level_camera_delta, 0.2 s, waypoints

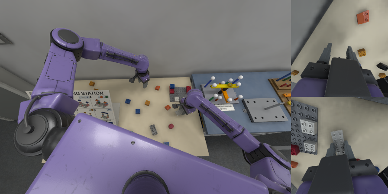R 253 727 246, 0 100 0, 37 0 -93, 31. L -20 677 434, 0 100 0, 58 0 -82, 50. Base. Head 20 64. Camera 759, 0 90 43, 100 0 0

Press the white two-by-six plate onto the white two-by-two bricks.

R503471543500524500490 L501500500500499500500 B500500500 E500500
